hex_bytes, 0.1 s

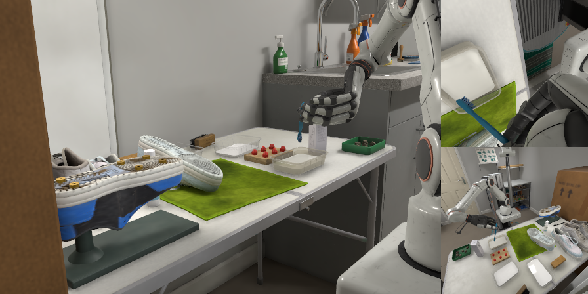R 229 207 1180, -98 19 -11, 21 68 -70, 0, tips 23 57 176, 29 77 178, 5 74 177, -17 71 172, -39 74 155. Base. Camera 1072, -1 24 97, 100 3 0

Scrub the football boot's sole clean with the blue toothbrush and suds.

86086E82B800800800FFF7E98007FF7FA7EF7F7800800800800800800800800800800800800
